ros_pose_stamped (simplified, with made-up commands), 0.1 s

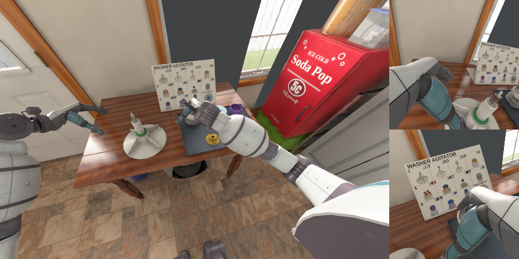R 727 -116 890, 40 54 -74, 80 -60 -1, 85, tips 21 -14 152, 21 129 153, 8 54 93. L 722 267 958, 0 -70 -71, -100 -1 0, 119, tips 21 14 152, 30 -130 154, 6 -130 154. Base. Head -17 51. Camera 202 -23 1403, 60 -19 -78, -30 -95 0
right_pose: {position: {x: 0.7268, y: -0.1156, z: 0.8900}, orientation: {x: -0.836, y: -0.414, z: -0.320, w: 0.165}}
right_gripper: {position: 0.0852}
right_thumb: {thumb_x: 0.0211, thumb_y: -0.0138, thumb_z: 0.1518}
right_index: {index_x: 0.0212, index_y: 0.1294, index_z: 0.1525}
right_middle: {middle_x: 0.0085, middle_y: 0.0542, middle_z: 0.0926}
left_pose: {position: {x: 0.7224, y: 0.2671, z: 0.9585}, orientation: {x: 0.657, y: -0.652, z: 0.269, w: 0.268}}
left_gripper: {position: 0.1190}
left_thumb: {thumb_x: 0.0214, thumb_y: 0.0136, thumb_z: 0.1519}
left_index: {index_x: 0.0299, index_y: -0.1296, index_z: 0.1536}
left_middle: {middle_x: 0.0058, middle_y: -0.1302, middle_z: 0.1545}
base: {forward: 0.0000, left: 0.0000, turn_left: 0.000}
head: {pan: -0.303, tilt: 0.895}

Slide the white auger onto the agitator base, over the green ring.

right_pose: {position: {x: 0.7337, y: -0.1701, z: 0.8953}, orientation: {x: -0.847, y: -0.416, z: -0.295, w: 0.148}}
right_gripper: {position: 0.0850}
right_thumb: {thumb_x: 0.0211, thumb_y: -0.0134, thumb_z: 0.1513}
right_index: {index_x: 0.0213, index_y: 0.1295, index_z: 0.1525}
right_middle: {middle_x: 0.0085, middle_y: 0.0543, middle_z: 0.0924}
left_pose: {position: {x: 0.7226, y: 0.2670, z: 0.9590}, orientation: {x: 0.657, y: -0.652, z: 0.269, w: 0.268}}
left_thumb: {thumb_x: 0.0213, thumb_y: 0.0135, thumb_z: 0.1519}
left_middle: {middle_x: 0.0058, middle_y: -0.1301, middle_z: 0.1545}
